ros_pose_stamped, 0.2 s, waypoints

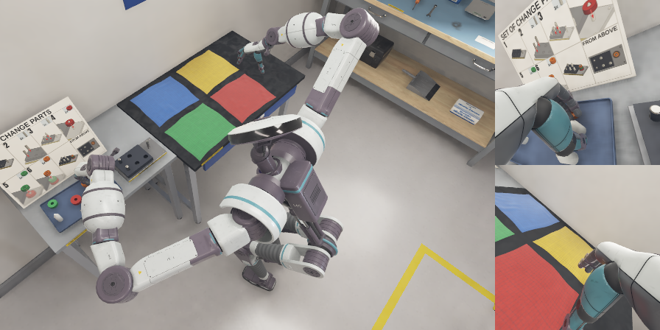R 544 -630 959, 0 0 -100, 100 0 0, 119, tips 21 -14 152, 30 130 154, 6 130 155. L 808 311 865, 0 0 -100, -97 -23 0, 37, tips 21 -30 153, 30 -87 154, 6 -87 154. Base. Camera -53 646 2158, 21 -50 -84, -87 -48 7
right_pose: {position: {x: 0.5436, y: -0.6302, z: 0.9588}, orientation: {x: 0.707, y: 0.707, z: 0.000, w: 0.000}}
right_gripper: {position: 0.1190}
right_thumb: {thumb_x: 0.0213, thumb_y: -0.0136, thumb_z: 0.1519}
right_index: {index_x: 0.0300, index_y: 0.1296, index_z: 0.1536}
right_middle: {middle_x: 0.0057, middle_y: 0.1303, middle_z: 0.1545}
left_pose: {position: {x: 0.8078, y: 0.3108, z: 0.8652}, orientation: {x: 0.783, y: -0.622, z: 0.002, w: 0.001}}
left_gripper: {position: 0.0367}
left_thumb: {thumb_x: 0.0213, thumb_y: -0.0296, thumb_z: 0.1527}
left_index: {index_x: 0.0300, index_y: -0.0868, index_z: 0.1542}
left_middle: {middle_x: 0.0057, middle_y: -0.0865, middle_z: 0.1543}
base: {forward: 0.0000, left: 0.0000, turn_left: 0.000}

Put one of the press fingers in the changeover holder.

right_pose: {position: {x: 0.5436, y: -0.6303, z: 0.9589}, orientation: {x: 0.707, y: 0.707, z: 0.000, w: 0.000}}
right_thumb: {thumb_x: 0.0212, thumb_y: -0.0135, thumb_z: 0.1519}
left_pose: {position: {x: 0.8078, y: 0.3107, z: 0.8669}, orientation: {x: 0.783, y: -0.622, z: 0.002, w: 0.001}}
left_gripper: {position: 0.0285}
left_thumb: {thumb_x: 0.0213, thumb_y: -0.0335, thumb_z: 0.1527}
left_index: {index_x: 0.0300, index_y: -0.0828, index_z: 0.1542}
left_middle: {middle_x: 0.0057, middle_y: -0.0816, middle_z: 0.1543}
base: {forward: -0.0001, left: 0.0000, turn_left: 0.000}
